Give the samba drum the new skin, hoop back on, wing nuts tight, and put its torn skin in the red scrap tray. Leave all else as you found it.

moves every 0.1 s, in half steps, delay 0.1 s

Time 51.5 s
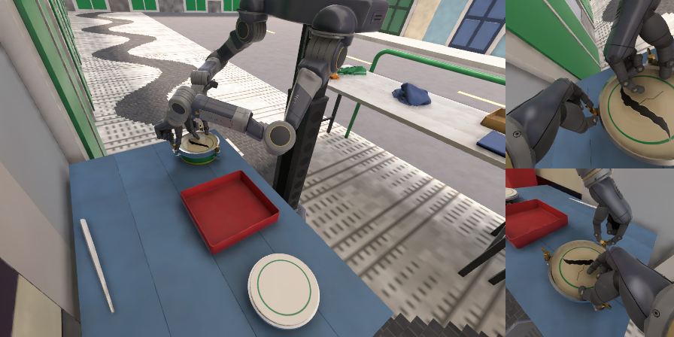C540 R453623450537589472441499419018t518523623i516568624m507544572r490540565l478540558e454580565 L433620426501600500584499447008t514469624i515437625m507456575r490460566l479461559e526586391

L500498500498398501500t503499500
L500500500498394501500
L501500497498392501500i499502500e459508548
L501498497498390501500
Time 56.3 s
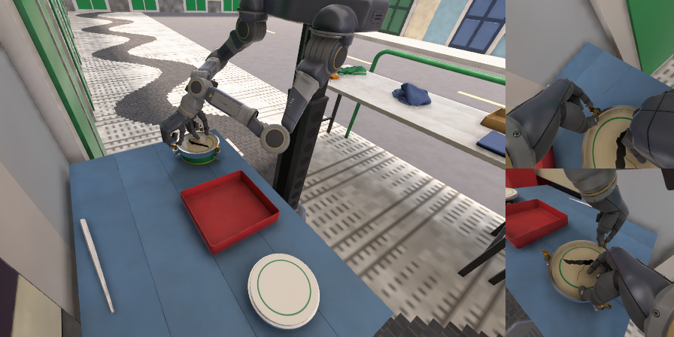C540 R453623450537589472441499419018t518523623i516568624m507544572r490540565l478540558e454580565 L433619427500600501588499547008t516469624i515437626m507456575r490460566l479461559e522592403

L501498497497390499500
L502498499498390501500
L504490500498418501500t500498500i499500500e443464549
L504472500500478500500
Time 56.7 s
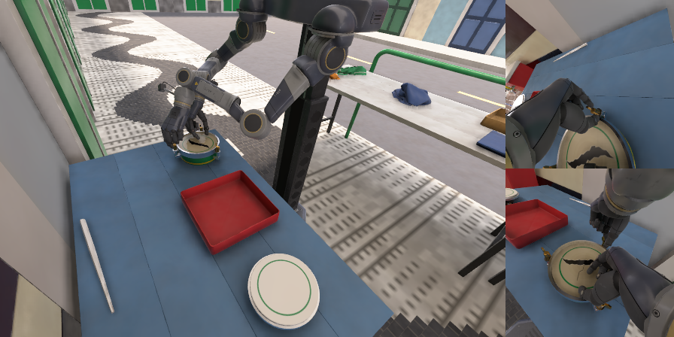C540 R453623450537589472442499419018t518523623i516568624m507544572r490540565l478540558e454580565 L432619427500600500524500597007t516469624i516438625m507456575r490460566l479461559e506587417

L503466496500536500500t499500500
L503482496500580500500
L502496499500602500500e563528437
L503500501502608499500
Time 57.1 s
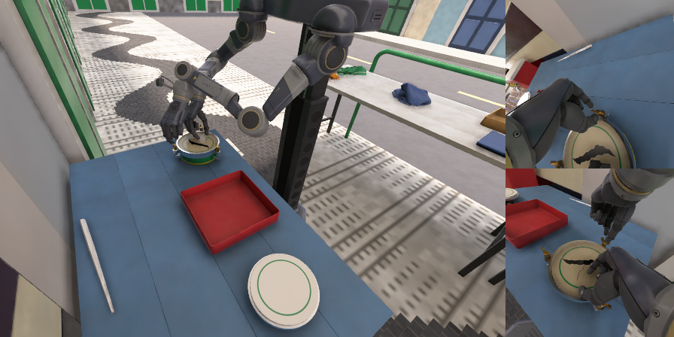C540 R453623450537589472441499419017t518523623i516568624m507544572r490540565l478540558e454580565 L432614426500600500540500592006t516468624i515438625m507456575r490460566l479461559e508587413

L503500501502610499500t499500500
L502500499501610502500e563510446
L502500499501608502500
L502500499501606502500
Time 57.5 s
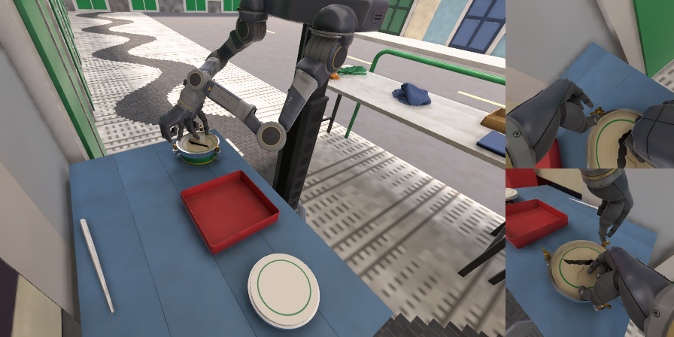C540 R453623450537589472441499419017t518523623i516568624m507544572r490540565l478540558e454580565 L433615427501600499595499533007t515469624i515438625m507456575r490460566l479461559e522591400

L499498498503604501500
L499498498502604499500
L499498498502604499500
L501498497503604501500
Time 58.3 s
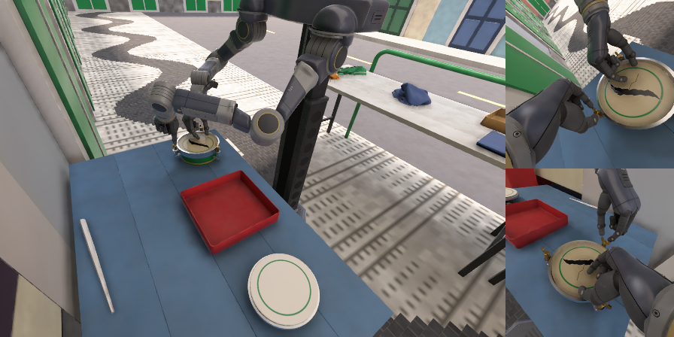C540 R453623450537589472441499419018t518523623i516568624m507544572r490540565l478540558e454580565 L433615426500600499541499409007t515469624i515438625m507456575r490460566l479461559e512574391

L500500500501594502500
L502512499501548502500
L502530499500494500500e504506498
L505530496499446498500
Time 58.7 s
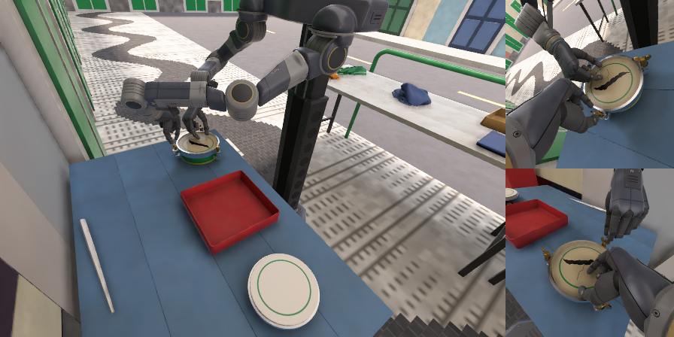C540 R453623450537588472442499419017t518523623i516568624m507544572r490540565l478540558e454580565 L432615427499600500470500405007t515469624i515438625m507456575r490460566l479461559e496562402

L505512496500412500500
L503502496501396502500
L504500498500392500500t503500500
L503498501500392500500e582556481
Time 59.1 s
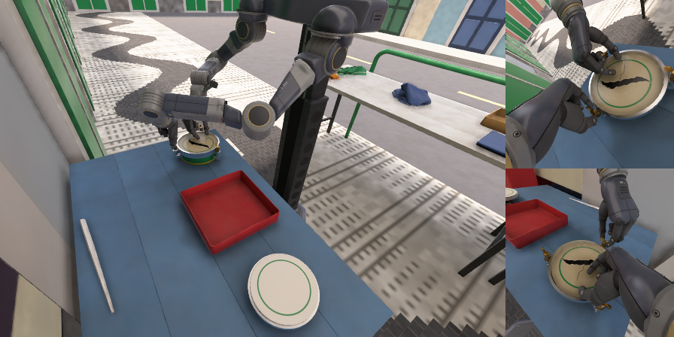C540 R453623450537589472441499419018t518523623i516568624m507544572r490540565l478540558e454580565 L432619426500600499526499403007t513469624i515438625m507456575r490460566l479461559e511575392

L501498502501396502500
L501498502501398502500t504500501
L503498501501398502500t504499501
L502498499499398503500
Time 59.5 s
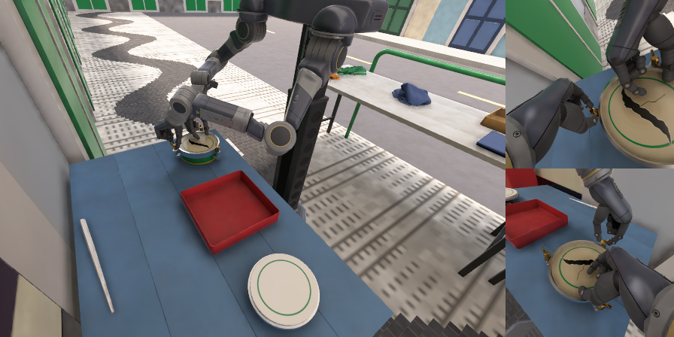C540 R453623450537589472441499419018t518523623i516568624m507544572r490540565l478540558e454580565 L433619426501600500586499450007t514469624i515438625m507456575r490460566l479461559e526585391

L500498500498398501500
L500498500498394501500i500501500
L499498498498390501500e454504548
L499498498498390501500
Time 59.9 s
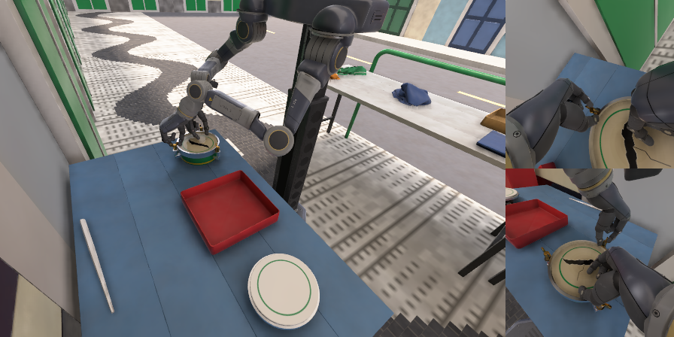C540 R453623450537589472441499419018t518523623i516568624m507544572r490540565l478540558e454580565 L433619427501600500597499524008t516469625i515437625m507456575r490460566l479461559e525592399

L501498497498390501500t501499499
L501500497498390501500e425474562
L501498497498390501500
L504498498498404501500t500498499
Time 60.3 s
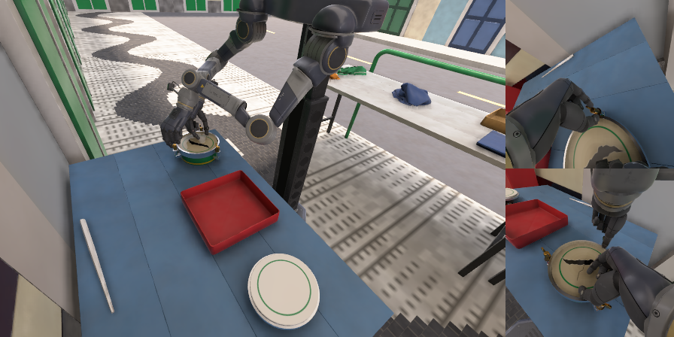C540 R453623450537589472442499419017t518523623i516568624m507544572r490540565l478540558e454580565 L432619427501600501548499588007t517469625i515438625m507456575r490460566l479461559e511589412

L504498500500446500500
L504498498500484500500t499498499
L504500498500498500500t499500500
L504500498
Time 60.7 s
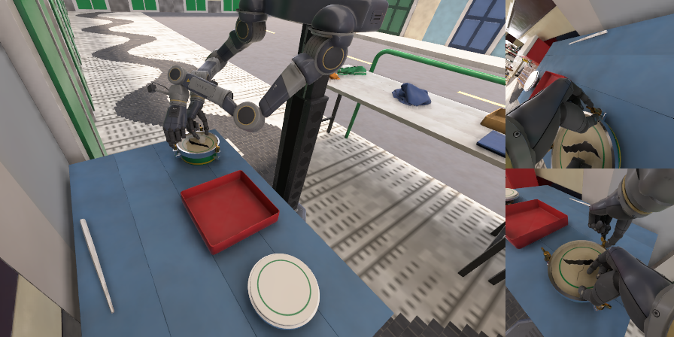C540 R453623450537588472442499419018t518523623i516568624m507544572r490540565l478540558e454580565 L432619427500600500505500600006t516468624i515438626m507456575r490460566l479461559e503584420

L504494498500506500500t499501501
L504476498500520500500
L503468496500542500500
L503478496502574499500e540516444
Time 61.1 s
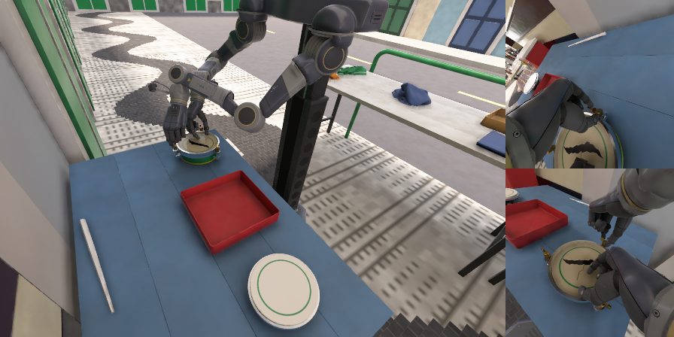C540 R453623450537589472442499419018t518523623i516568624m507544572r490540565l478540558e454580565 L433617427500600500511500599007t515469624i515437626m507456575r490460566l479461559e503584419

L502494499502600499500e561524432
L502500499500608500500
L502500499501608502500
L502500499501610502500e567512444
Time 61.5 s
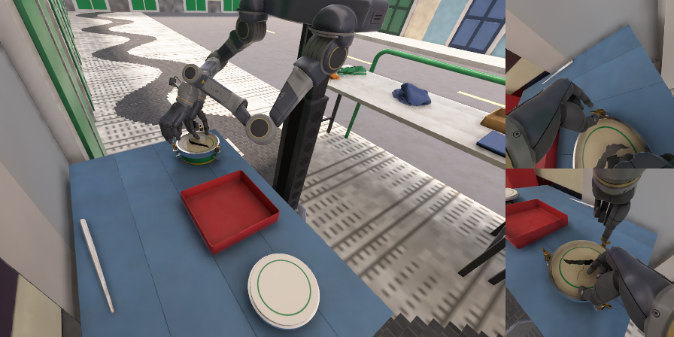C540 R453623450537589472441499419018t518523623i516568624m507544572r490540565l478540558e454580565 L433614426501600500570499571007t515469625i515438625m507456575r490460566l479461559e515589406

L502500499500610500500
L502498499500606500500
L499498498503604501500
L499500498503604501500
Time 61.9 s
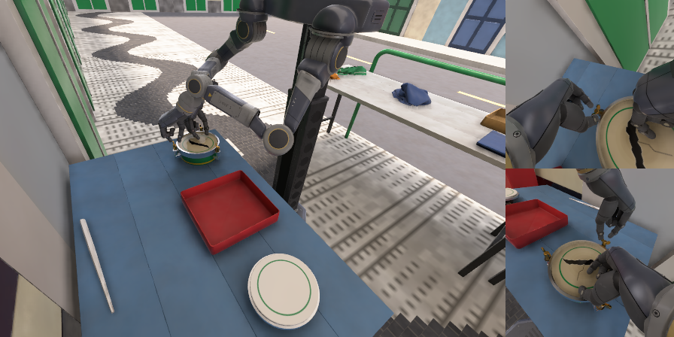C540 R453623450537589472441499419018t518523623i516568624m507544572r490540565l478540558e454580565 L433614427501600498600499497007t515469625i515438625m507456575r490460566l479461559e526589395

L501498497503604501500
L501498497502604499500
L499498498502604499500
L500498500503606501500
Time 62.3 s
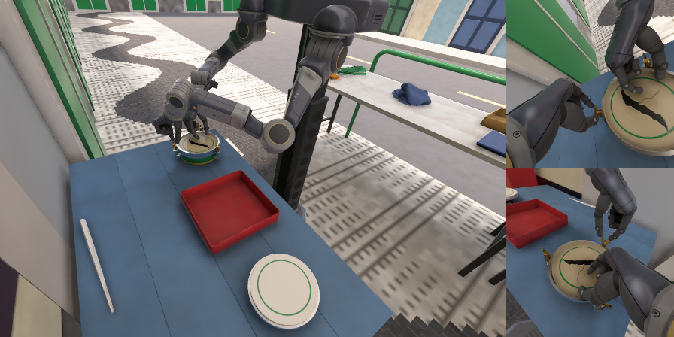C540 R453623450537589472441499419018t518523623i516568624m507544572r490540565l478540558e454580565 L433615426501600499568499427007t515469625i515438625m507456575r490460566l479461559e521581389

L500498500503608501500
L500498500500604500500
L500500500500598500500
L503510501501560502500
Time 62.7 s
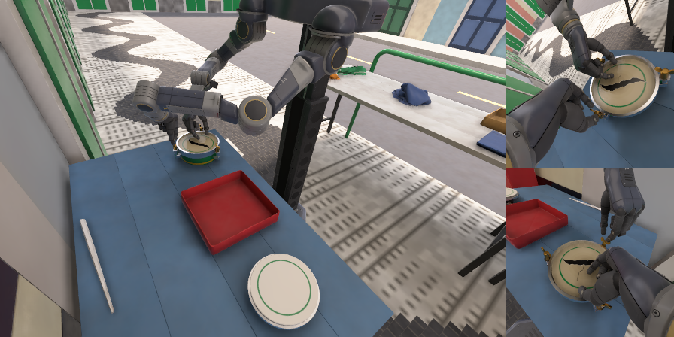C540 R453623450537589472441499419018t518523623i516568624m507544572r490540565l478540558e454580565 L433614426500600499496499400007t515469625i515438625m507456575r490460566l479461559e503567395

L502528499501504502500e496500506
L505532496500454500500e541536465
L505516496500418500500
L503504496500400500500
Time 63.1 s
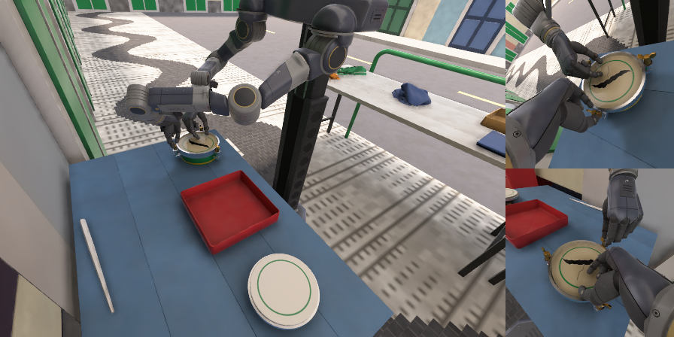C540 R453623450537588472442499419017t518523623i516568624m507544572r490540565l478540558e454580565 L433619427500600500485500401007t515469625i515438625m507456575r490460566l479461559e501566398

L502498499500394500500
L503498501500396500500t503499500
L503498501501398502500
L502498499501400502500e555542503
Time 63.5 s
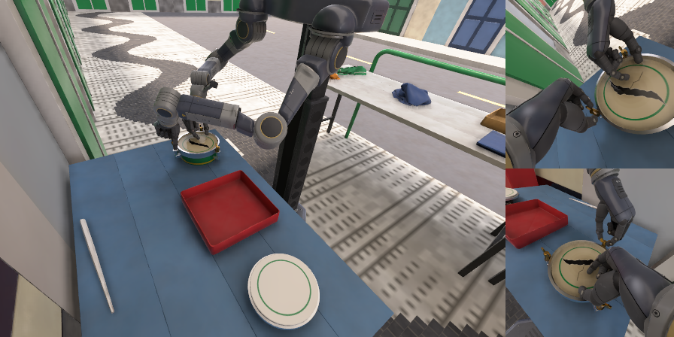C540 R453623450537589472441499419018t518523623i516568624m507544572r490540565l478540558e454580565 L433619426501600499557499418007t513469625i515438625m507456575r490460566l479461559e519580390

L502500499500400500500t504499500
L500500500500398500500
L500498500498396501500t503499499
L500498500498396501500
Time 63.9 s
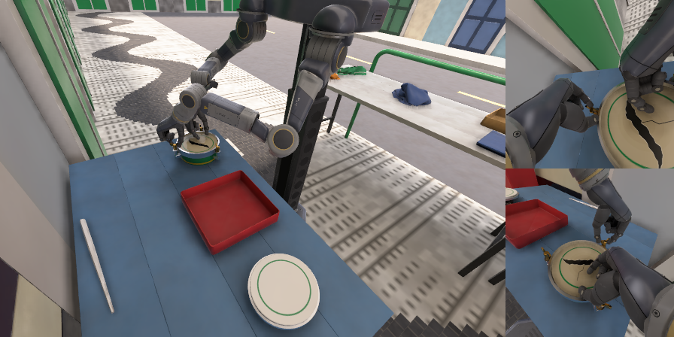C540 R453623450537589472441499419018t518523623i516568624m507544572r490540565l478540558e454580565 L433619426501600500598499479008t515469625i515437626m507456575r490460566l479461559e528589393

L499498498498396501500
L501500497498394501500e444496546
L501500497498394501500t501499500
L501498497498394501500
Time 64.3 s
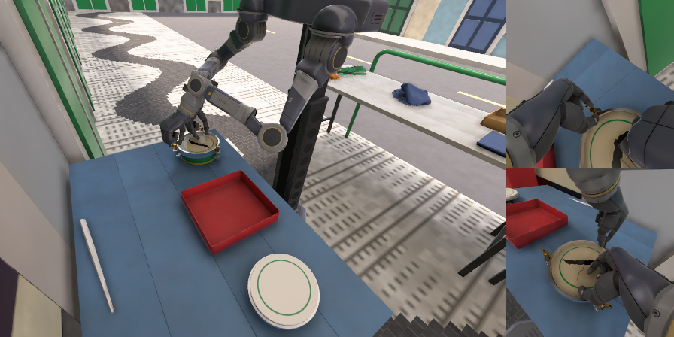C540 R453623450537589472442499419017t518523623i516568624m507544572r490540565l478540558e454580565 L433619427501600501584499554007t516469624i515437626m507456575r490460566l479461559e520591403

L503498496497396499500t500499500
L504490498497424499500
L504472498500480500500t499499500
L504468498500536500500e512498468
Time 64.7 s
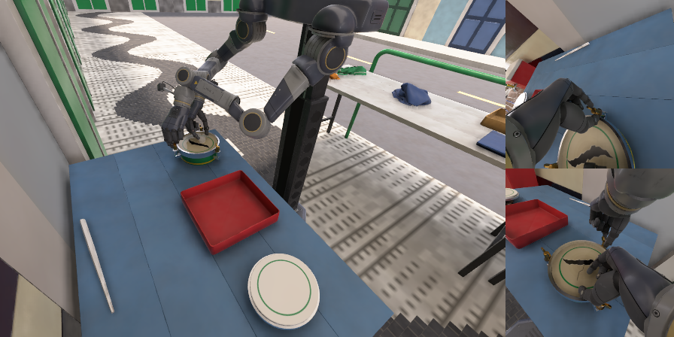C540 R453623450537588472442499419018t518523623i516568624m507544572r490540565l478540558e454580565 L432618427501600500528500596007t517469624i515437626m507456575r490460566l479461559e507587416

L504482498500578500500t499500500i500502499e544512444
L504496498502602499500i500501500e566522438
L502500499502610499500i500499500
L500500500501610502500
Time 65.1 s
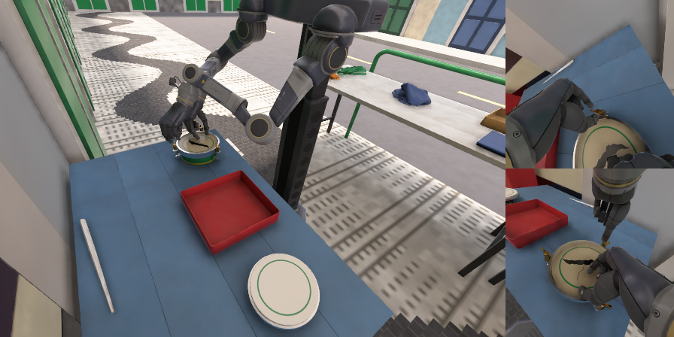C540 R453623450537589472441499419018t518523623i516568624m507544572r490540565l478540558e454580565 L433614426501600500570499571006t516468624i515439625m507456575r490460566l479461559e514589406

L500500500501608502500e553500448
L502500499501608502500
L502498499503606501500
L500498500503604501500
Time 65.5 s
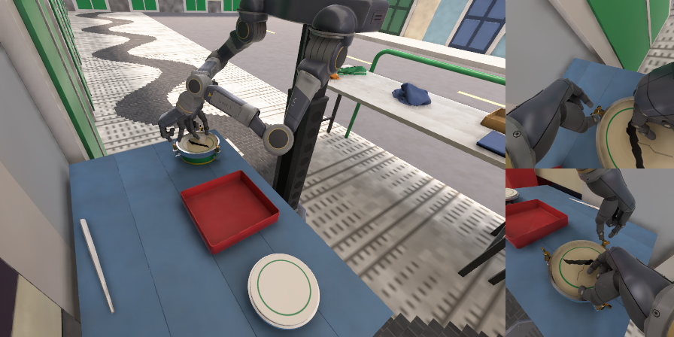C540 R453623450537589472441499419017t518523623i516568624m507544572r490540565l478540558e454580565 L433614426501600499600499497007t516468624i515438625m507456575r490460566l479461559e526589395

L499498498503604501500
L499498498502606499500
L500498500502608499500
L500498500503608501500
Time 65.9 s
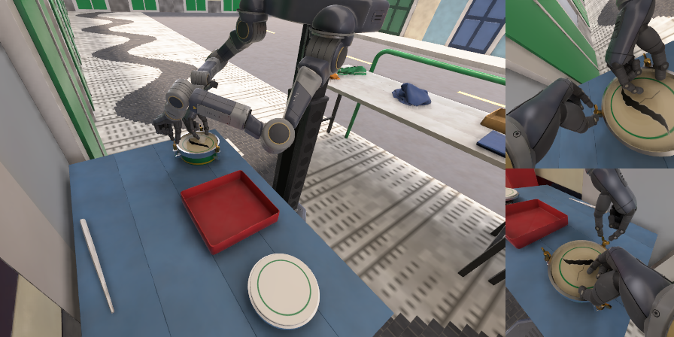C540 R453623450537589472441499419018t518523623i516568624m507544572r490540565l478540558e454580565 L433615426501600499568498427007t516468624i515438625m507456575r490460566l479461559e521581389

L500498500503608501500
L500498500501606502500
L502500499501596502500
L502500499500586500500
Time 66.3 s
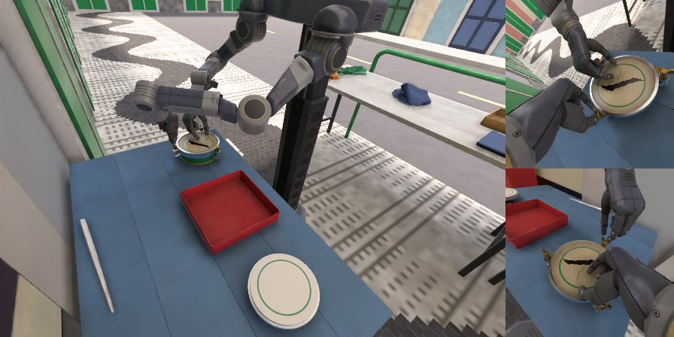C540 R453623450537589472441499419018t518523623i516568624m507544572r490540565l478540558e454580565 L433614426500600500494500400007t516468624i515438625m507456575r490460566l479461559e503567396

L502508499500554500500
L502526499500504500500
L505532496500460500500e535534461
L504518494498430501500
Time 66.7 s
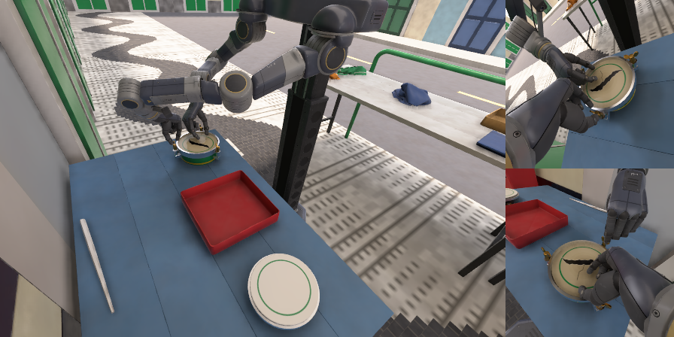C540 R453623451537588472442499419017t518523623i516568625m507544572r490540565l478540558e454580565 L432617427500600500458500409007t515468624i515438625m507456575r490460566l479461559e493559406

L505504496500414500500
L504500498500408500500
L503498501501422502500
L503498501501458502500
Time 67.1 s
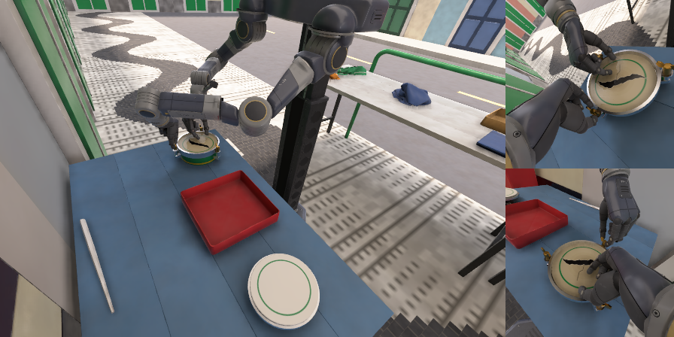C540 R453623450537589472441499419018t518523623i516568624m507544572r490540565l478540558e454580565 L433619426500600499515499401007t514469624i515437625m507456575r490460566l479461559e508572393

hold
hold
L500500500
hold
